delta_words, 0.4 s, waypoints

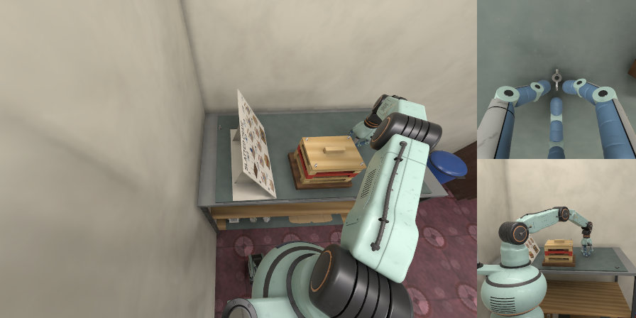R 593 706 545, 0 100 0, -96 0 29, 20, tips 0 -18 147, 16 9 146, -16 9 146. Base. Camera 737, 0 84 54, 100 0 0

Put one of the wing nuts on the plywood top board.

R down 5 tipaway 0 close 2t500503500i498498500m499501500 B500500500
